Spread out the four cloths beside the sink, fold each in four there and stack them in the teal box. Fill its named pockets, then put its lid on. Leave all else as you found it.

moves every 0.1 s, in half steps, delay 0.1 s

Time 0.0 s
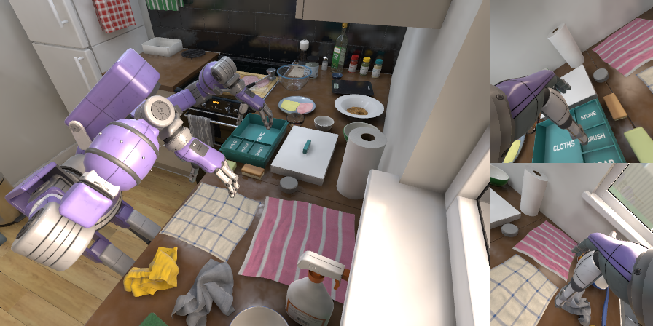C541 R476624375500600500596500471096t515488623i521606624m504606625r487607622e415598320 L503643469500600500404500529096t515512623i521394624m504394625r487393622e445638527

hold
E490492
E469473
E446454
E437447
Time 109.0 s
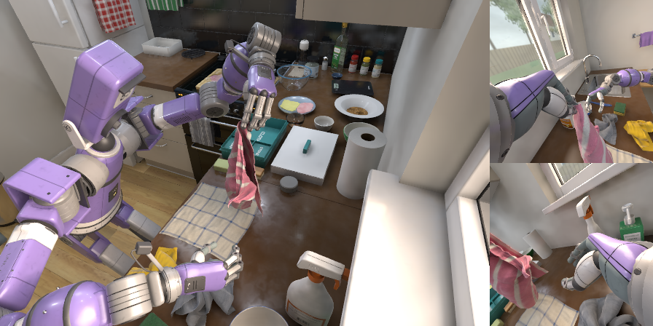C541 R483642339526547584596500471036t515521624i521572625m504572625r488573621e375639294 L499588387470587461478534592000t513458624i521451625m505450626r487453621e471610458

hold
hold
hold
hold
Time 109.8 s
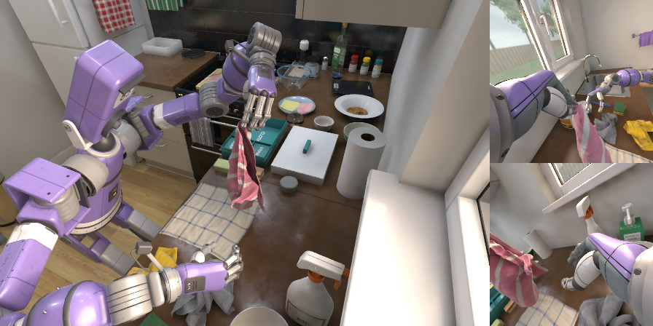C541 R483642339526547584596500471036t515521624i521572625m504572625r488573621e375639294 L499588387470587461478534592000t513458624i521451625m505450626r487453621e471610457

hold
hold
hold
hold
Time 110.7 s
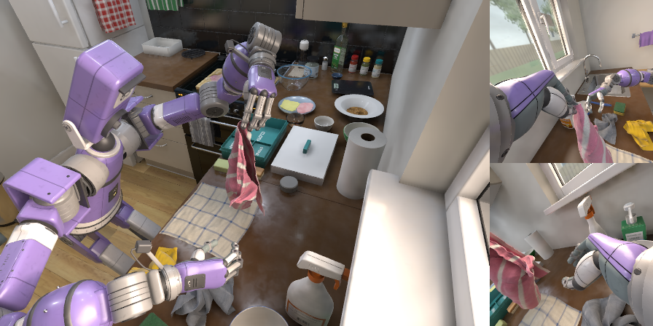C541 R483641340526545586596500471029t515526624i521570625m504571625r488569621e375639294 L499588387470587461478534592000t513458624i521451625m505450626r487453621e471610457

R503486537511500497500t501517496i499491498m500495499
R504486541511500497500t500500501i499500500m500500501
R504488543511500497500t501508498i500495499m500496499
R506490540511500497500t499490502i501504501m500501500e515496502
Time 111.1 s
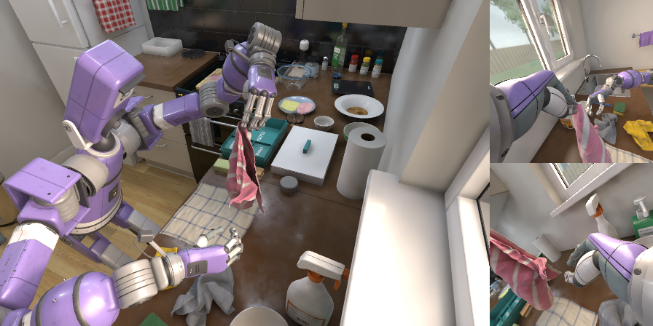C541 R484638349527536589596500471019t516533623i520566624m504568625r488569621e376640295 L499588387470587461478534592000t513458624i521451625m505450626r487453621e471610457

R509494543510500497500
R511498543508500498500m500501501
R510500541508500498500
R509500537506500498500
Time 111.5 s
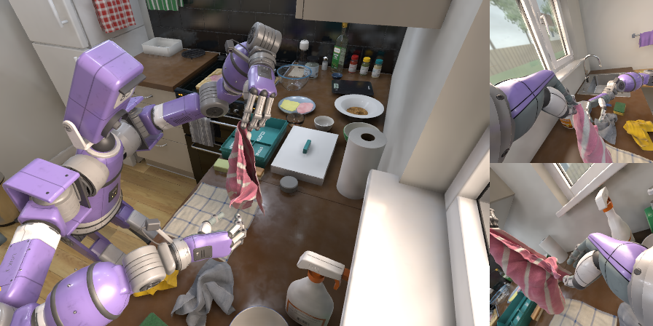C541 R486637358528530591596500471027t515526624i521568625m504568625r488569621e380640295 L499588387470587461478534592000t513458624i521451625m505450626r487453621e471610457

R510500533504500499500
R508500527504500499500
R506500519
R503500511
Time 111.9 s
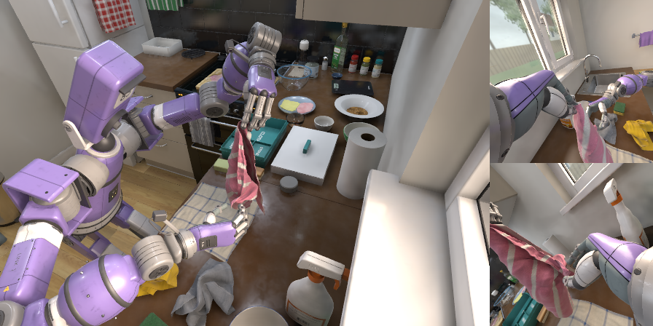C541 R487637365528526592596500471027t515526624i521568625m504568625r488569621e384640296 L499588387470587461478534592000t513458624i521451625m505450626r487453621e471610457

R502500506
hold
hold
hold
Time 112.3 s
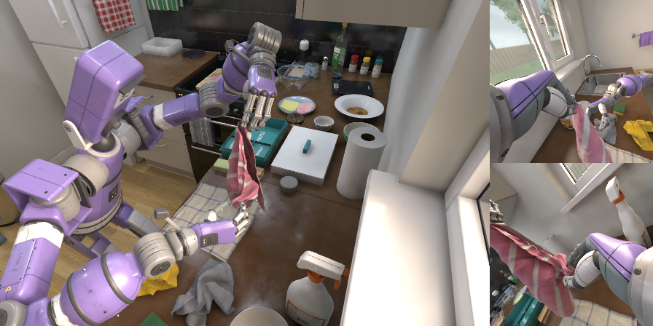C541 R488637366528526592596500471027t515526624i521568625m504568625r488569621e385640296 L499588387470587461478534592000t513458624i521451625m505450626r487453621e471610457

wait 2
Rt500505501i500497501m500495500r500496500
hold
Rt500505500i500496500m500495500r500496500
Rt500506500i500494500m500495500r500496500
